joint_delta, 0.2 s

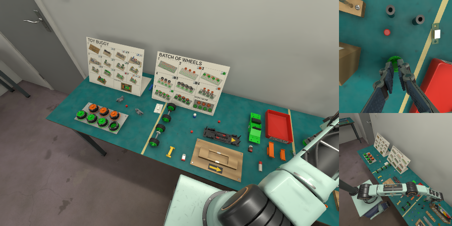R joints 35 77 -14 43 16 61 -77, 554 -433 43, 0 0 -100, -52 85 0, 12. Torso joints 402. Base. Camera -13 160 767, 53 20 -82, 35 -94 0

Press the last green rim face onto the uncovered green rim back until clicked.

R500496500503500501500495
